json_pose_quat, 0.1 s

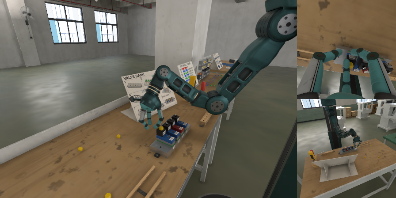R 418 280 113, -1 -2 -100, -12 -99 2, 26, tips 0 -22 153, 19 11 152, -18 11 152. Base. Camera 12 731 493, 63 -68 -38, -73 -68 1
{"arm": {"position": [0.418, 0.280, 0.113], "rotation": [0.009, 0.998, -0.058, -0.005], "gripper": 0.026, "thumb": [0.000, -0.022, 0.153], "index": [0.019, 0.011, 0.152], "middle": [-0.018, 0.011, 0.152]}, "base": [0.000, 0.000, 0.000]}

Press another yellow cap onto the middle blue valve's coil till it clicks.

{"arm": {"position": [0.426, 0.288, 0.118], "rotation": [0.005, 0.998, -0.058, -0.004], "gripper": 0.034, "thumb": [0.000, -0.026, 0.153], "index": [0.022, 0.013, 0.153], "middle": [-0.022, 0.013, 0.153]}}
